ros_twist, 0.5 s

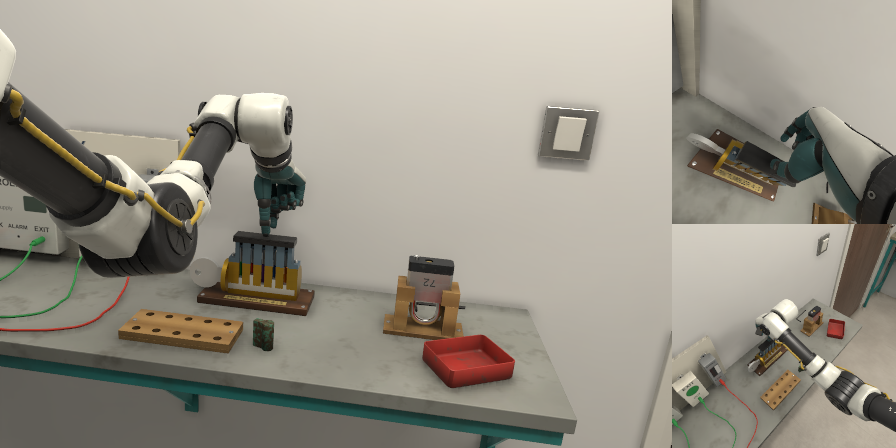R 632 -377 139, -1 1 -100, 99 -17 -1, 18, tips 15 24 125, 15 71 126, 7 43 74, -10 40 66, -22 39 59. Base. Camera -321 -466 441, 96 -3 -29, -1 -100 7

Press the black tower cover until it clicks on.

twist: {linear: {x: -0.048, y: 0.009, z: -0.006}, angular: {x: 0.00, y: 0.00, z: 0.00}}
gripper: {position: 0.019}
thumb: {thumb_x: 0.000, thumb_y: 0.000, thumb_z: 0.000}
index: {index_x: 0.000, index_y: 0.000, index_z: 0.000}
middle: {middle_x: 0.000, middle_y: 0.000, middle_z: 0.000}
ring: {ring_x: 0.000, ring_y: 0.000, ring_z: 0.000}
little: {little_x: 0.000, little_y: 0.000, little_z: 0.000}
cmd_vel: {linear: {x: 0.000, y: 0.000}, angular: {z: 0.000}}
